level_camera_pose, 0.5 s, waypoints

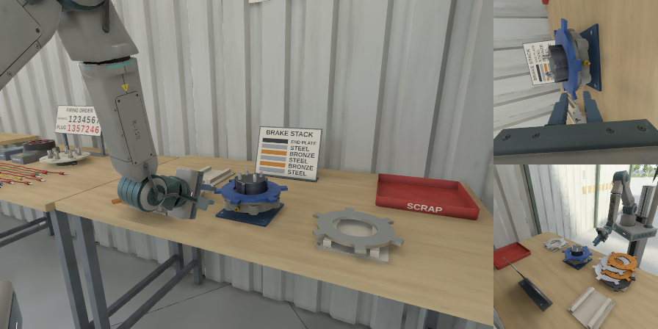R -101 271 688, 45 38 81, -19 93 -33, 24. Base. Camera 370, 0 27 96, 100 2 0
R475568422545538581481593467024 B500500500

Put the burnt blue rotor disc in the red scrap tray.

R488573421538542583482591462024
